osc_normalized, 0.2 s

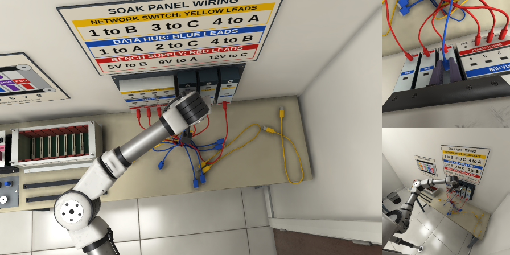R 806 -241 202, 34 -4 -94, 16 99 1, 15. Base. Camera 492 -165 1189, 24 -6 -97, -25 -97 0

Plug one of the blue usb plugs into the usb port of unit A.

[0.036, -0.005, -0.003, -0.006, -0.026, 0.011, 1.00, 0.000, 0.000, 0.000]
